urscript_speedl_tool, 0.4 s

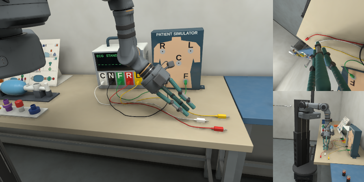R 163 379 609, 68 70 -21, -67 72 20, 26. Base. Camera 432, -4 43 90, 100 8 0

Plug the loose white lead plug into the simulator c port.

speedl(in_tool([0.000, -0.007, 0.013, 0.01, 0.01, 0.01]), a=5)
rq_move(202)
set_base([0.000, 0.000, 0.000])
